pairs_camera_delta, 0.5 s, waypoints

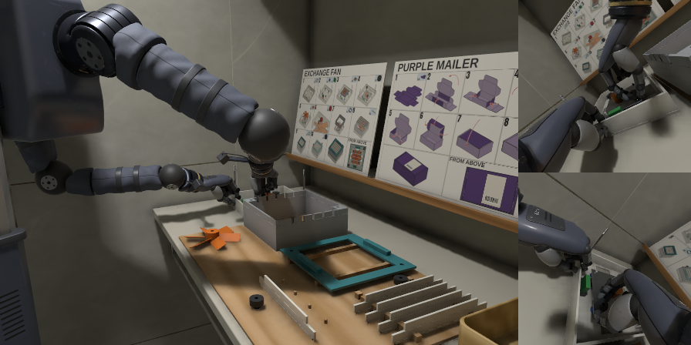R 2 87 1202, 4 93 35, 6 -35 93, 20, tips 16 28 125, 24 61 126, 7 65 125, -10 40 66, -21 39 60. L -80 98 1250, 44 77 46, -68 62 -39, 0, tips 13 -52 119, 16 -62 124, 7 -45 63, -10 -43 56, -22 -42 51. Base. Camera 1189, -3 -98 -22

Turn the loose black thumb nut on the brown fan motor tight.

R: position x=+0 y=+2 z=+0 rotation rx=+0.6 ry=+22.8 rz=+5.4 grip=-17 thumb thumb_x=+0 thumb_y=+12 thumb_z=-3 index index_x=-1 index_y=-3 index_z=-2 middle middle_x=-1 middle_y=-7 middle_z=-2 ring ring_x=+0 ring_y=+0 ring_z=-5 little little_x=+0 little_y=+0 little_z=-4 | L: position x=-2 y=+9 z=+4 rotation rx=-0.4 ry=-0.4 rz=+0.7 thumb thumb_x=+12 thumb_y=-27 thumb_z=-19 index index_x=+15 index_y=+54 index_z=-42 ring ring_x=+0 ring_y=+0 ring_z=+0 little little_x=+0 little_y=+0 little_z=+0 | base forward=+0 left=+0 turn_left=+0.0
